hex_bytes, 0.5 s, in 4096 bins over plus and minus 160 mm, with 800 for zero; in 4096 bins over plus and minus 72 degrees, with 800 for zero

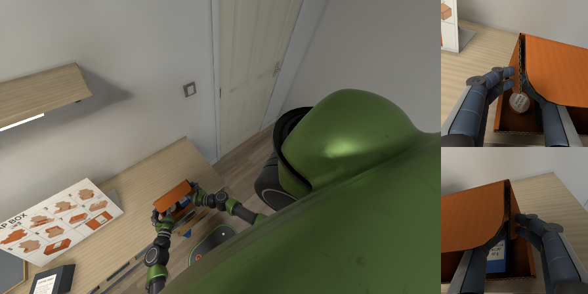R -186 844 300, -63 41 66, 76 13 64, 0, tips 0 -8 145, 12 7 145, -12 7 146. L -331 845 179, -54 41 73, 76 -13 64, 0, tips 0 9 145, 12 -7 146, -12 -6 145. Base. Camera 1778, 0 82 57, 100 0 0

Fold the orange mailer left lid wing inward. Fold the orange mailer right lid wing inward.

6C28487EB84D9A57A5FF68008008008008008008008008006BE7B67F37AC99C854FFA800800800800800800800800800800800800
